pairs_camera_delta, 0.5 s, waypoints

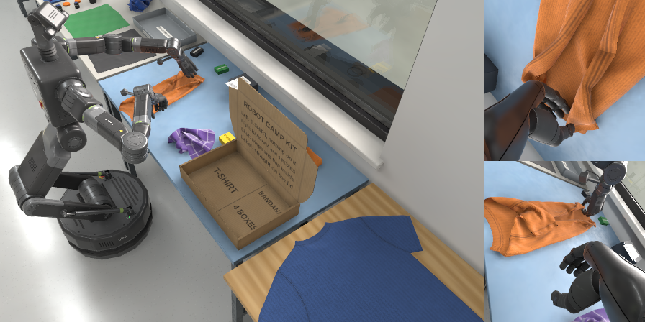R -410 -231 1955, -1 68 73, 20 -72 67, 40, tips 15 19 124, 21 74 125, 4 74 125, -12 75 122, -28 77 109. L -303 -499 2300, 1 -7 100, -55 -83 -6, 17, tips 15 -31 124, 21 -62 125, 4 -62 125, -13 -63 121, -28 -65 109. Base. Camera 1385, 1 -68 -74

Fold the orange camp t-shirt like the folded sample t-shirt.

R: position x=+0 y=+0 z=+0 rotation rx=-0.1 ry=+0.0 rz=+0.0 thumb thumb_x=+0 thumb_y=+0 thumb_z=+0 index index_x=+0 index_y=+0 index_z=+0 middle middle_x=+0 middle_y=+0 middle_z=+0 ring ring_x=+0 ring_y=+0 ring_z=+0 little little_x=+0 little_y=+0 little_z=+0 | L: position x=-1 y=-19 z=-29 rotation rx=-8.7 ry=+5.9 rz=-6.1 grip=+12 thumb thumb_x=+0 thumb_y=+5 thumb_z=+0 index index_x=+0 index_y=-6 index_z=+0 middle middle_x=+0 middle_y=-6 middle_z=+0 ring ring_x=+0 ring_y=-6 ring_z=+0 little little_x=+0 little_y=-6 little_z=+0 | base forward=+0 left=+0 turn_left=+0.0
